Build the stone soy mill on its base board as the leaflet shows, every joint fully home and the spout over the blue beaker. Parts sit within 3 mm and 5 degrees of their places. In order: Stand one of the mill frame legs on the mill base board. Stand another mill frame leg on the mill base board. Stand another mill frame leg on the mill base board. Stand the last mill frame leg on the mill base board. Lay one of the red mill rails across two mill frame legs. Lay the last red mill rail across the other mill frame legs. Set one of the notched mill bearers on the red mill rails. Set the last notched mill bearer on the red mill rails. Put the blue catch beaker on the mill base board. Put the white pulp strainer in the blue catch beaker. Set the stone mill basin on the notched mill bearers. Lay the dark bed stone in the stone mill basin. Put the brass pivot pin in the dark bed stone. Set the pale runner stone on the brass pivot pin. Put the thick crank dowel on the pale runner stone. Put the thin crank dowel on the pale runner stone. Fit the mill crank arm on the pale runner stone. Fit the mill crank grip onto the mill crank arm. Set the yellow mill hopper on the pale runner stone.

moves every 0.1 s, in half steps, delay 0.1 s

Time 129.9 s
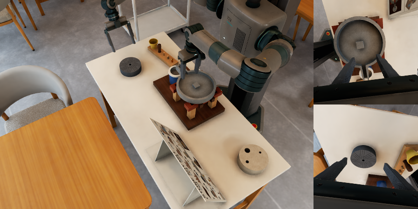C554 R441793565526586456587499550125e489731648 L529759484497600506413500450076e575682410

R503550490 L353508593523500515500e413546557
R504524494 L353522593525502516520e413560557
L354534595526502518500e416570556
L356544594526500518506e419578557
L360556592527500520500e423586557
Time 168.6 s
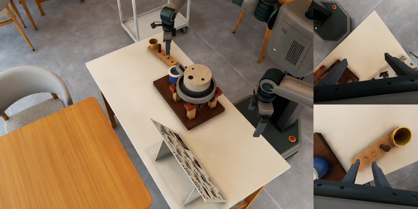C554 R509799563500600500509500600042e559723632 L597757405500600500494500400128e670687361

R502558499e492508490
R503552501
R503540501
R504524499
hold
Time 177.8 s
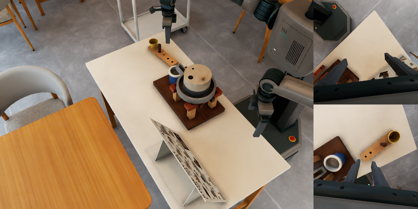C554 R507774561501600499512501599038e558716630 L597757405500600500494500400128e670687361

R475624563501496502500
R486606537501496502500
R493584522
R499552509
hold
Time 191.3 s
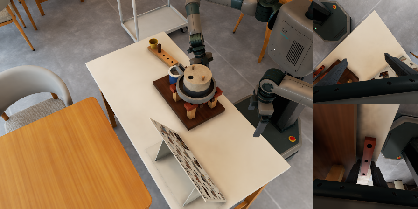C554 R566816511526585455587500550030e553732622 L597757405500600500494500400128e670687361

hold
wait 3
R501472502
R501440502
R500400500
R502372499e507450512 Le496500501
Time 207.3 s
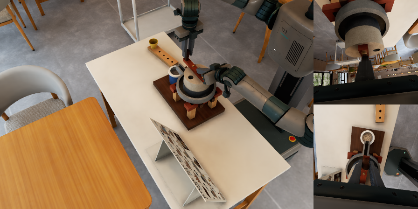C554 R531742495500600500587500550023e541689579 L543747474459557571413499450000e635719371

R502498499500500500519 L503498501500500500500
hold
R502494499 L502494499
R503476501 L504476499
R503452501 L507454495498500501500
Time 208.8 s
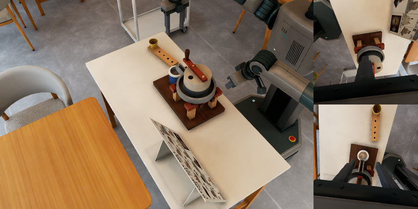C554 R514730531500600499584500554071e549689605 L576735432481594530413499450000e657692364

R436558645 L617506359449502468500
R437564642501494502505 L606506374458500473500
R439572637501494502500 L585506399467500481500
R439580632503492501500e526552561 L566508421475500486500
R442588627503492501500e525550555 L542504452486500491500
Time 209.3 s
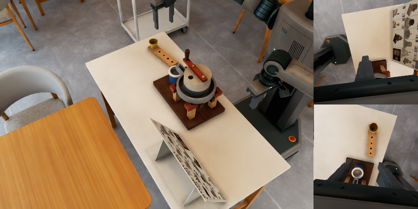C554 R501744559500600499581500558086e555701621 L595737408497600503413499450000e668687362

R445596624e526550550
R448608616500494500500e524552545 L509500490497500497500
R452616609501494502500e518550536 L505500496
R457626596501494502500e513548527
R465632582501494502500e510544522
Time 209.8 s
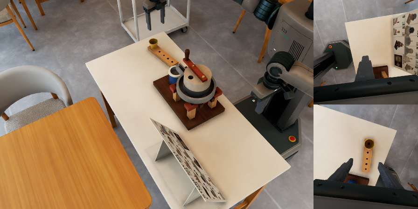C554 R490766582501600499579500562086e559711630 L598737405500600500413500450000e669686361

R474628561
R484620542501496502500
R490600523
R496578512
R500546506501498502500
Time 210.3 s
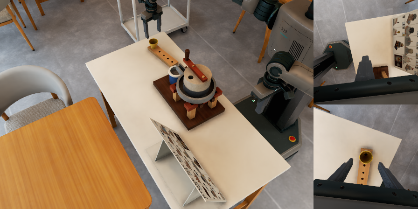C554 R486789591500600500577500564086e560718632 L598737405500600500413500450000e669686361

hold
hold
hold
R501498497
hold
R501510497
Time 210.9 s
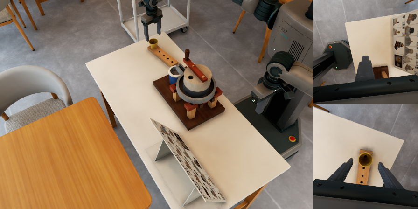C554 R486792591500600500577500564086e560719632 L598737405500600500413500450000e669686361

R504528499
R504550499
R504564499
R502564499
R502554499
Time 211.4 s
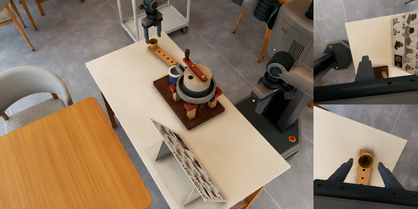C554 R486800591500600500577500564086e560721632 L598737405500600500413500450000e669686361

R502536499
R502520499
hold
hold
R504498500
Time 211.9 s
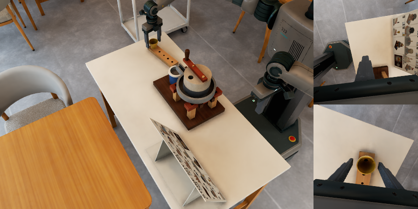C554 R486806591500600500577500564086e559723631 L598737405500600500413500450000e669686361

R504496500500500500460
R504496500500500500460
R502496499500500500460
R502498499500500500490
R502496499500500500490
R502496499500500500490
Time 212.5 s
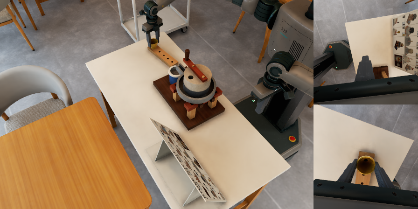C554 R486806591500600500577500564057e559723631 L598737405500600500413500450000e669686361

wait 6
R504494499
hold
hold
R504496499
hold
hold
R502474499
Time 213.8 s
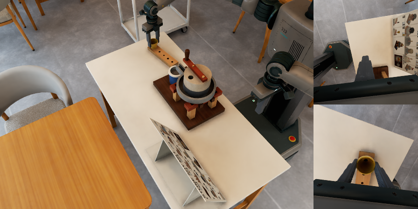C554 R486806591500600500577500564057e559723631 L598737405500600500413500450000e669686361

R502450499
R501416497e502472499
R503392497
R505364492
R509344486
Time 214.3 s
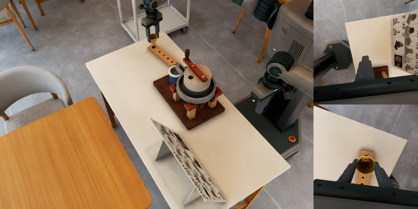C554 R486791590500600500577500564057e560718632 L598737405500600500413500450000e669686361

R516332470502498499500
R523330453502496499500
R530336433502494499500e480442465
R536344415500492500500
R543356400500492500500
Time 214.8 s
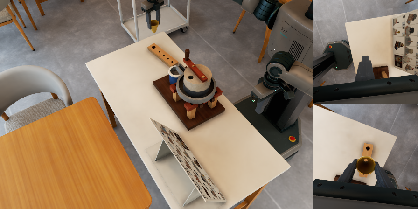C554 R490756579500600500575500567057e558709629 L598737405500600500413500450000e669686361

R549368387500492500500
R553380375500492500500
R556390367500492500500e469430424
R560400359499490498500e476416419
R562410354499490498500e482406415
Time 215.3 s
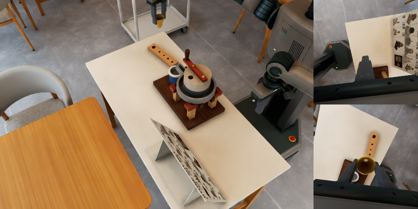C554 R499736557500600500571500570057e553696616 L598737405500600500413500450000e669686361

R565416351500490500500e486402407
R564424349500492500500e487412400
R565432346500492500500e484424392
R566440342497492499500e484436386
R567448339497490499500e486442379
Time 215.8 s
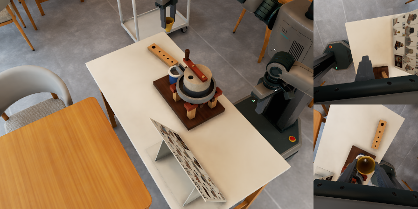C554 R511721527500600501567500574057e551679597 L598737405500600500413500450000e669686361

R569454339498490501500e490446373
R568464337500492500500e492454368
R570474336500492500500e495462363
R569492334e498472361
R568510337498494501500e499482363
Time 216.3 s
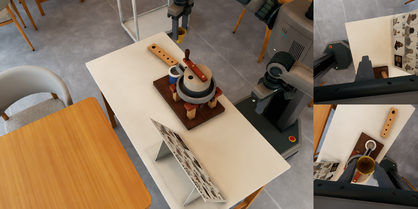C554 R524715494500600501562499578057e549669572 L598737405500600500413500450000e669686361

R562544350e495500376
R556574367498496501500e491518392
R541602405e482536425
R526614441e477546457
R513604473
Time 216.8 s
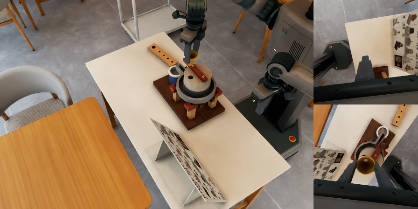C554 R534729469500600501561499580057e548672552 L598737404500600500413500450000e669686361

R505584492
R503552501
R503526501
hold
hold
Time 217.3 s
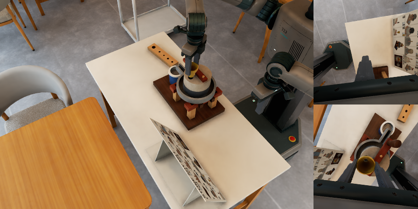C554 R535740468500600500561500580057e545677552 L598737405500600500413500450000e669686361

hold
hold
hold
R501498504
R500498506
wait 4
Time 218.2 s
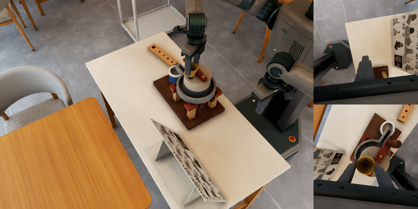C554 R534740468500600500561500580057e545677553 L598737405500600500413500450000e669686361

R501500502
R501504502
R503508501
R503510501
R503512501
R503512501
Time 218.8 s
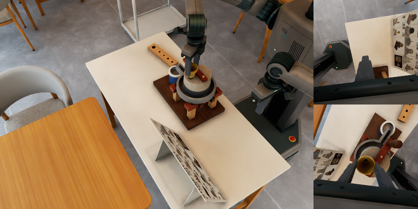C554 R534742468500600500561500580057e544678553 L598737405500600500413500450000e669686361

R503512501
R503512503
R501512504
R501512504
R501512502
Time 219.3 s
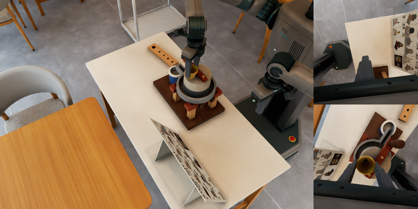C554 R535745468500600500560500580057e544679553 L598737405500600500413500450000e669686361

R501512502
R501510502
R501508502
hold
hold
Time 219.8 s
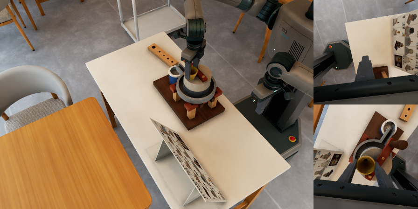C554 R534747468500600500561500580057e543680553 L598737405500600500413500450000e669686361

R501500502500500500510 L501498502500500500530
R501500502500500500520 L501498502500500500540
R501498502 L501498502500500500540
L501498504500500500524
hold
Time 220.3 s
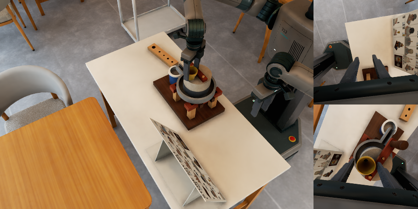C554 R534747468500600500561500580077e543680553 L598737405500600500413500450061e669686361

R503494501 L503498503500500500520
R503476501 L503498501
R503454501
R507420506e519464499
R515398516e525452503
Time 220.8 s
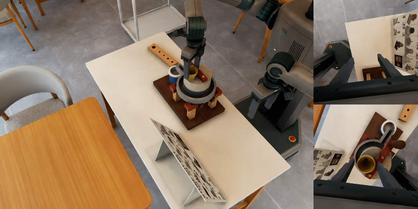C554 R534742468500600500561500580077e544678553 L598737405500600500413500450081e669686361

R538388539e530444527
R560394563e528446551
R575416578e524456568
R578442581e519468572
R568466572e515480561
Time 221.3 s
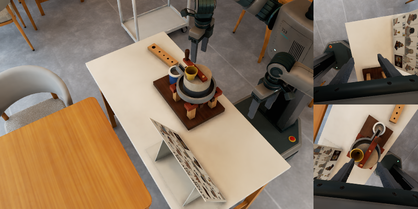C554 R546722480499600500560501580077e550667563 L598737405500600500413500450081e669686361

R554482556
R535492536
hold
hold
hold
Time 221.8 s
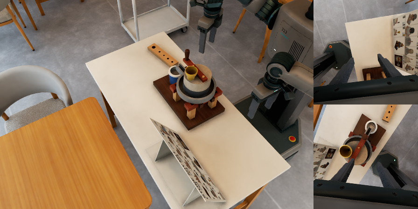C554 R552721486500600500560500580077e552666570 L598737405500600500413500450081e669687361

hold
hold
hold
L501498504
L500498504
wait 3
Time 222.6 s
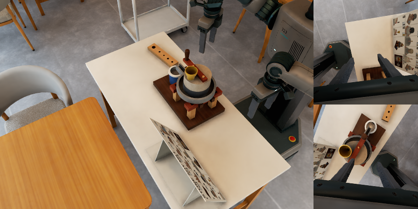C554 R552721486500600500561500580077e552666570 L598737405500600500413500450081e669686362

hold
hold
hold
hold
hold
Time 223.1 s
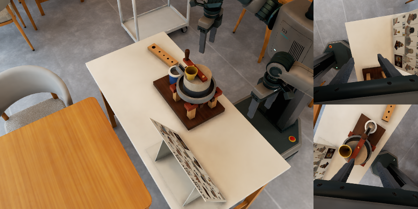C554 R552721486500600500561500580077e552666570 L598737405500600500413500450081e669686362

hold
hold
hold
hold
hold
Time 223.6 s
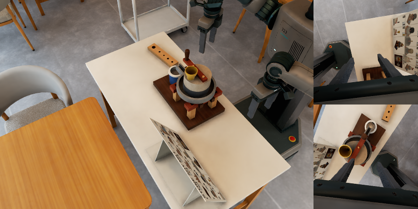C554 R552721486500600500561500580077e552666570 L598737405500600500413500450081e669686362

done
